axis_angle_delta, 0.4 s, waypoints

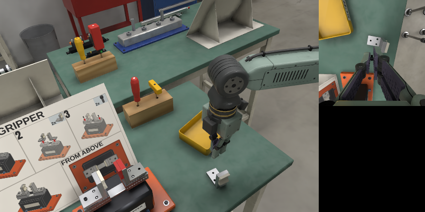R 616 -3 144, 1 1 -100, -99 12 -1, 6. Base. Camera 377 363 697, 59 -45 -67, -66 -75 -8

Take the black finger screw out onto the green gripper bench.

position: 0.2 -1.1 -5.6; rotation: 0.01 0.01 -1.00 10.1; gripper: 0.0
base: 0.0 0.0 0.0
